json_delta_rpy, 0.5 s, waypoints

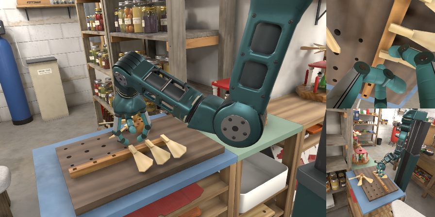R 408 206 884, 11 1 -99, -99 3 -11, 35, tips 0 29 107, 21 12 153, -21 12 153. Base. Camera -216 317 1213, 88 -30 -36, -35 -94 -6

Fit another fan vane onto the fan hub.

{"arm": {"position": {"x": -25.2, "y": 3.7, "z": -20.6}, "rotation": {"roll": -0.5, "pitch": -1.3, "yaw": 11.6}, "grip": 0.23, "thumb": {"thumb_x": 0.0, "thumb_y": 0.1, "thumb_z": -0.1}, "index": {"index_x": 0.9, "index_y": 0.6, "index_z": 0.1}, "middle": {"middle_x": -0.1, "middle_y": -0.5, "middle_z": 0.0}}}
